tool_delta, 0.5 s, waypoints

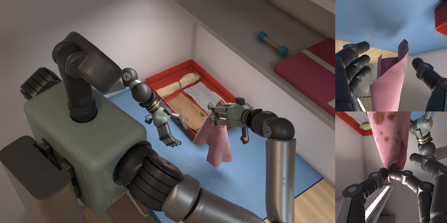R 192 940 908, -40 50 76, -89 -1 -46, 0, tips 0 -13 146, 23 38 147, 0 5 142, -23 38 147. L 54 1190 995, 65 68 -35, 48 0 88, 70, tips 0 45 145, 23 -42 147, 0 -43 147, -23 -43 147. Base. Camera 1349, 0 73 69, 100 -1 0

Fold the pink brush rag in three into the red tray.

R511494485t500504499i500500500m500493496r500500500 L500500500500500500501t500500501i500500500m500500500r500501500 B500500500
